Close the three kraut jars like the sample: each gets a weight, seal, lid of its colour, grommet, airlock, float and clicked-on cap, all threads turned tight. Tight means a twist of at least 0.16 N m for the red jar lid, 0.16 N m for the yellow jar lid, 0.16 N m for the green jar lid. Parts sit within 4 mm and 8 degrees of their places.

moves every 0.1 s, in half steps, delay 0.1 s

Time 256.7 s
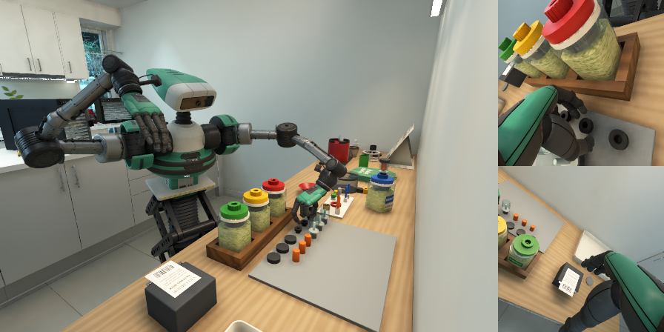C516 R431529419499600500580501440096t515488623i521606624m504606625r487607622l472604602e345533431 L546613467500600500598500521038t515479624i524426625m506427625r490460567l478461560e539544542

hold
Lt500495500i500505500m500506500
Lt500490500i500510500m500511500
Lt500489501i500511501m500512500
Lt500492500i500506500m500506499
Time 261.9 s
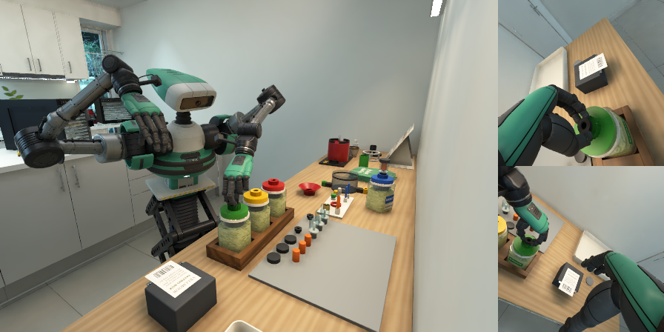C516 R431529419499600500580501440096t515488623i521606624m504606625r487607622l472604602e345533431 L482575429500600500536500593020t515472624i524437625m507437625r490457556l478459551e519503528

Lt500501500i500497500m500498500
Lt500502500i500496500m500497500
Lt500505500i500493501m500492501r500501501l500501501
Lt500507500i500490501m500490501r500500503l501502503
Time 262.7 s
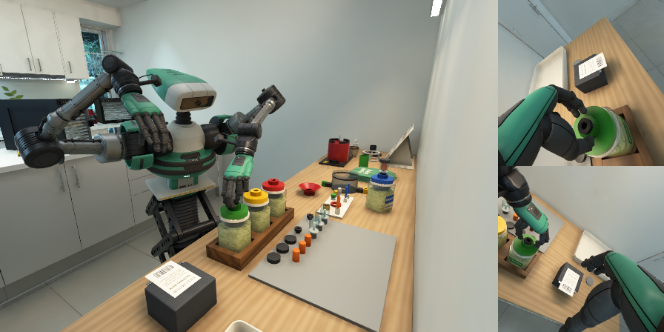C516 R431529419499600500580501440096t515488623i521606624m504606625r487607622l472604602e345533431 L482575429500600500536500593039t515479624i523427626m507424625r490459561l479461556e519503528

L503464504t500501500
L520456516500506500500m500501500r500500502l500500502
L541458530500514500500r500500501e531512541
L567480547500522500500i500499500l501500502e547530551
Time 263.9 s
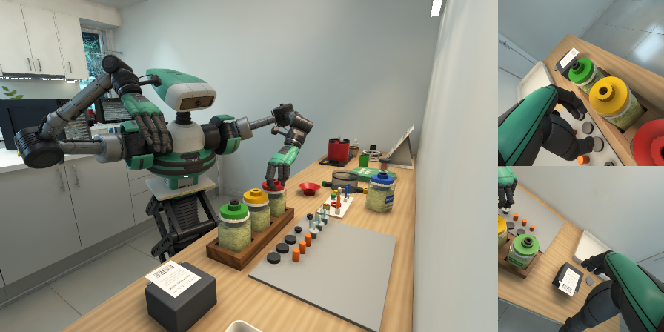C516 R431529419499600500580501440096t515488623i521606624m504606625r487607622l472604602e345533431 L523575458500600500575500566038t515480624i523426626m506426625r490460566l479461559e538523555

L581544555502532500500
L576552554502532500500
L572558552502530500500e506528501
L567568547502530498500e505526493
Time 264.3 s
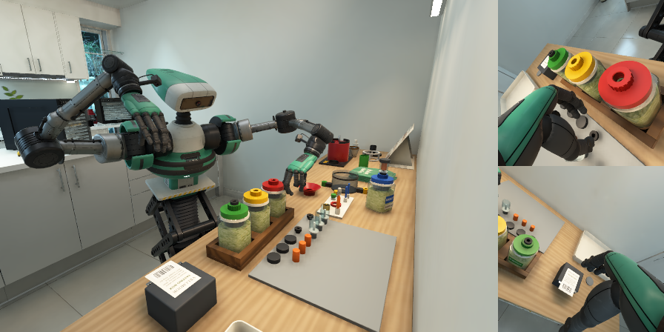C516 R431529419499600500580501440096t515488623i521606624m504606625r487607622l472604602e345533431 L540585469500600500588500548038t515480624i523426626m506426625r490460566l479461559e540531557

L559576541500530498500e503526487
L550578537500528500500
L543570530502526500500
L531554522502520498500
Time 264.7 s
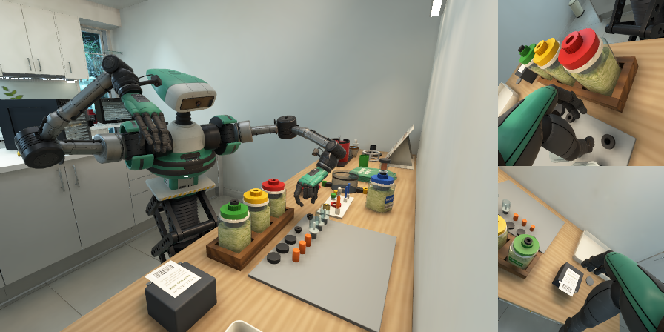C516 R431529419499600500580501440096t515488623i521606624m504606625r487607622l472604602e345533431 L551602477500600500596500529038t515480624i523426626m506426625r490460566l479461559e541537554

L519534512500512498500
L509514506
hold
hold
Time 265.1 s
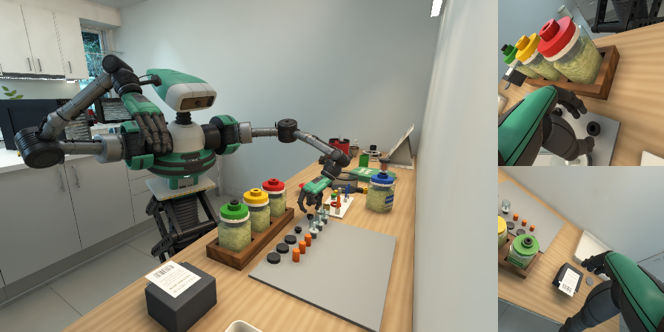C516 R431529419499600500580501440096t515488623i521606624m504606625r487607622l472604602e345533431 L554606479500600500597500523038t515480624i523426626m506426625r490460566l479461559e541540552

hold
L500510502
L501520504
L501524504
L502522502
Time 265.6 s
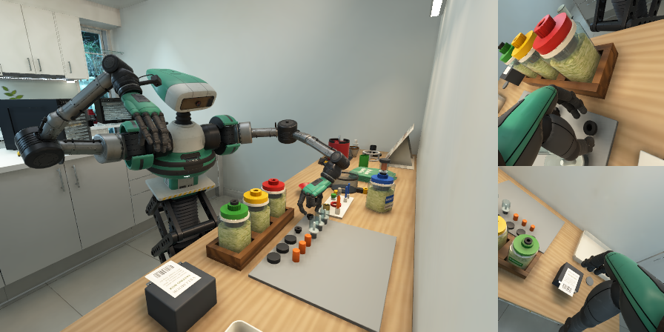C516 R431529419499600500580501440096t515488623i521606624m504606625r487607622l472604602e345533431 L554610479500600500597500523038t515480624i523426626m506426625r490460566l479461559e541541552

L502520502
L500518500
hold
hold
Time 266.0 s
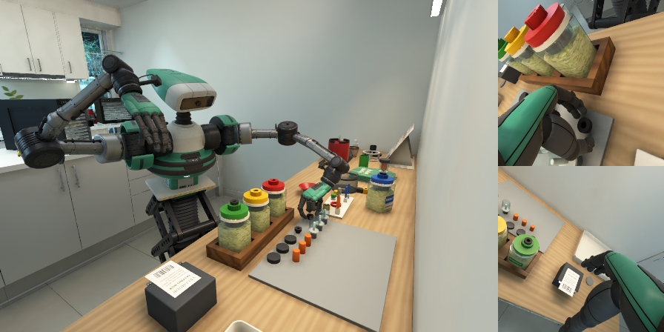C516 R431529419499600500580501440096t515488623i521606624m504606625r487607622l472604602e345533431 L554613479500600500597500523038t515480624i523426626m506426625r490460566l479461559e541543552

Lt500497500i500503500m500503500
Lt500492500i500509500m500509500
Lt500488500i500513500m500512500
Lt500499500i500502500m500501500
Lt501493499i500504499m500503499r500500499l500500499
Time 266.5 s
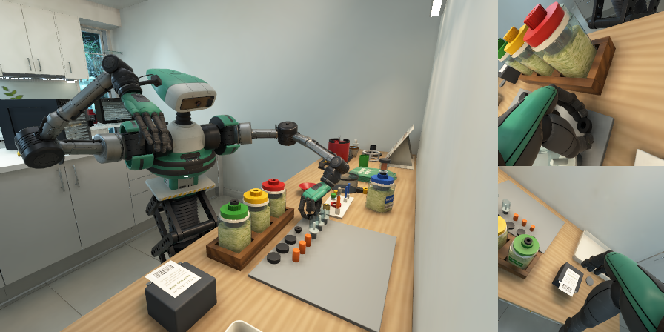C516 R431529419499600500580501440096t515488623i521606624m504606625r487607622l472604602e345533431 L554613479500600500597500523021t515472625i524436626m506436626r490460566l479461559e541543552

Lt501487496i499505498m500506497r500500497l500500497
L500498502t502482495i499509497m500510497
L500482502i499509497r500500497l501500497
L498460500r500500497l501499498e500478502
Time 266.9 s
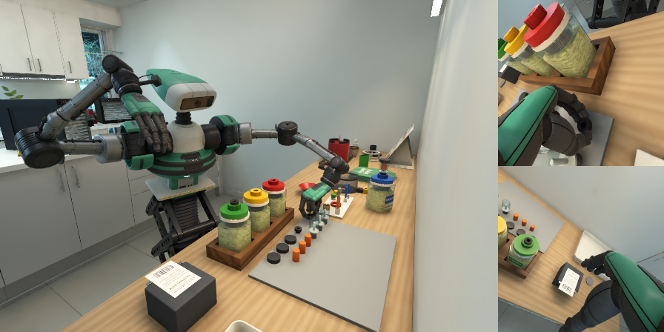C516 R431529419499600500580501440096t515488623i521606624m504606625r487607622l472604602e345533431 L554613480500600500597500523018t515469624i523436625m506436625r490460564l479461557e541542552

L498432498i499508498l501499498
L493410497t501485495r500500497l500500498
L476404491500488502500l500500498
L455408481500474502500r500499497l500500498e497462533
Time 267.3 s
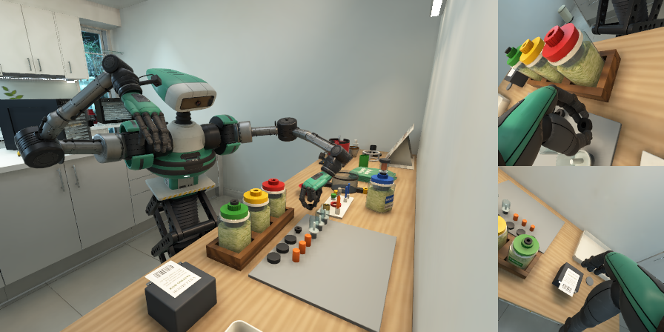C516 R431529419499600500580501440096t515488623i521606624m504606625r487607622l472604602e345533431 L553597479501600500597500524018t515469624i524437625m506436625r490460560l479460554e541536555

L439416474500466500500
L431424471500464500500r500499498l500499498
L422436467500464500500
L415446463500462502500r500499498e493474518
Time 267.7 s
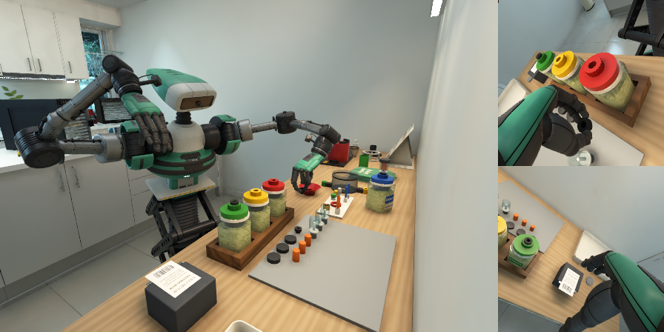C516 R431529419499600500580501440096t515488623i521606624m504606625r487607622l472604602e345533431 L540580473501600500588499548018t515469624i524437625m506436625r490459558l479460552e540529562

L410458459500462502500e492468510
L406466458498464500500
L401472457498464500500r499498499l500499500
L402476459498466502500e489466484
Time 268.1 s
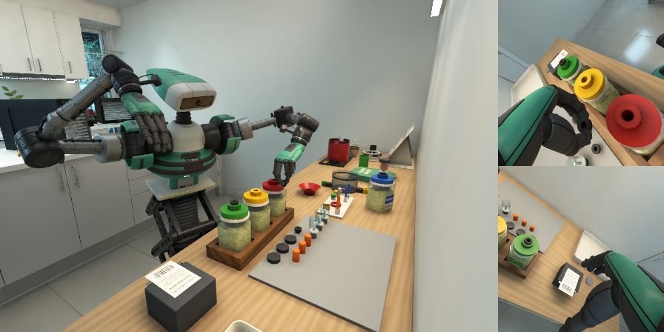C516 R431529419499600500580501440096t515488623i521606624m504606625r487607622l472604602e344533431 L520571465501600501572499569018t515469624i524437625m506436625r490458556l478459551e538523562

L410486461500468502500e485458477
L423496465500470500500
L446500474498476500500
L467504488498484500500
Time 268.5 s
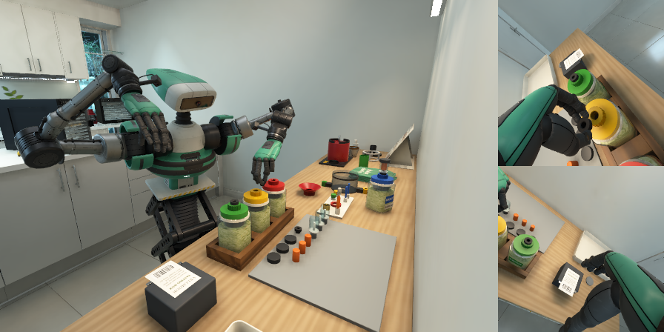C516 R431529419499600500580501440096t515488623i521606624m504606625r487607622l472604602e345533431 L502569457501600501554499584018t515469624i524437625m506436625r490457556l478458551e535515557

L487502497
L498500498
hold
L500500500
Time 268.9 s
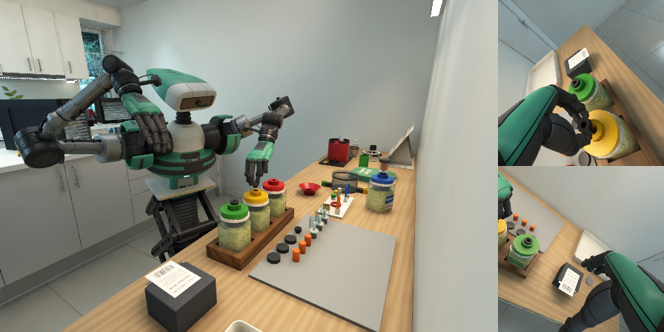C516 R431529419499600500580501440096t515488623i521606624m504606625r487607622l472604602e345533431 L499570456500600500550500586018t515469624i524437625m506436625r490457556l478458551e535514557

L500502500
L501510504
L503520505500498500500
L503524504
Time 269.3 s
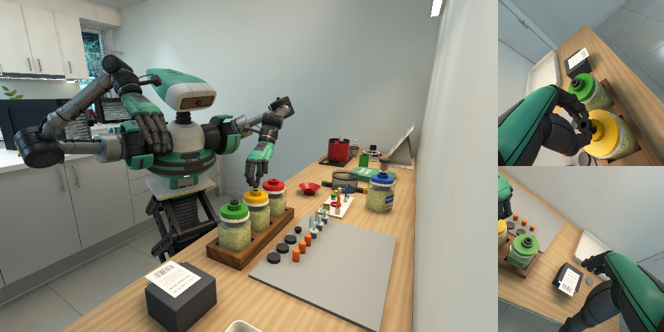C516 R431529419499600500580501440096t515488623i521606624m504606625r487607622l472604602e345533431 L499571456500600500550500587018t515469624i524437625m506436625r490457556l478458551e535515557

L500522502
L500514500
hold
hold
